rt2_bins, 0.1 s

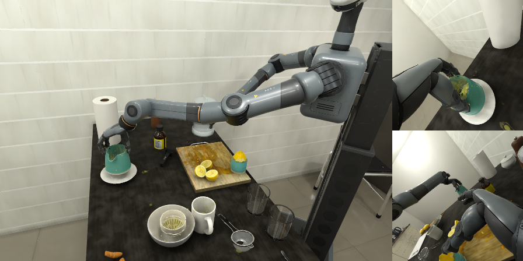R 424 128 187, -34 93 -14, 94 34 -1, 96, tips 17 -19 119, 30 112 120, 6 113 121, -19 113 117. L 758 485 132, 1 0 -100, -94 -34 -1, 76, tips 16 2 124, 27 -88 125, 6 -93 124, -16 -86 121. Camera 107 1121 702, 37 -79 -48, -89 -45 5

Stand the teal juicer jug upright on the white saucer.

0 128 128 128 128 128 128 0 128 128 128 128 128 128 128 128 128 128 128 128 127 129 123 128 128 128 93 128 128 128 128 128 128 128 128 128 128 128 128
